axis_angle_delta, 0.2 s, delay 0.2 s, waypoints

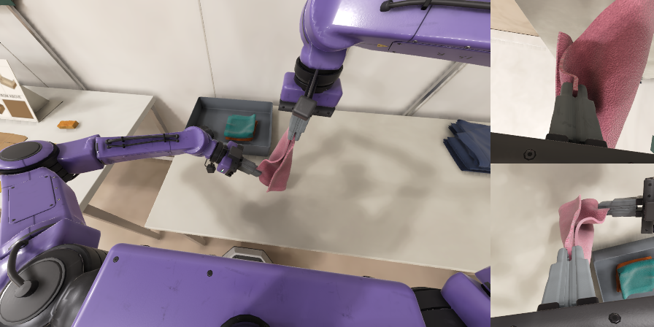R 395 -71 1205, 0 0 -100, 8 100 0, 3. L 393 3 1017, -10 -88 -46, 99 -11 -1, 3. Base. Head 7 57. Camera 119 9 1485, 54 7 -84, 12 -99 0

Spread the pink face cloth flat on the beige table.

right position: -0.7 0.1 -0.2; rotation: 0.00 0.00 1.00 12.4; gripper: 0.0
left position: -0.6 2.4 1.6; rotation: 0.96 -0.07 0.29 2.7; gripper: 0.0
base: 0.0 0.0 0.0
head: -0.1 0.0
